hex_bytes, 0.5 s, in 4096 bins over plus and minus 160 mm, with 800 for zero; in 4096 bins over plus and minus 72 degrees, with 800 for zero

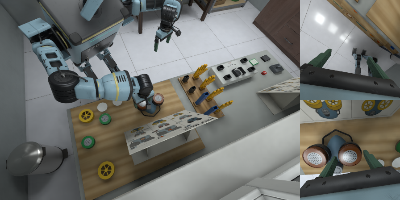R 16 736 334, 0 100 0, -86 0 -52, 80. L 132 647 720, -1 100 0, -70 -1 -72, 110. Base. Camera 839, 7 90 43, 100 -8 0

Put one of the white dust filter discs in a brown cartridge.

4F69377B87FE80080545A800800800800800800000800800800
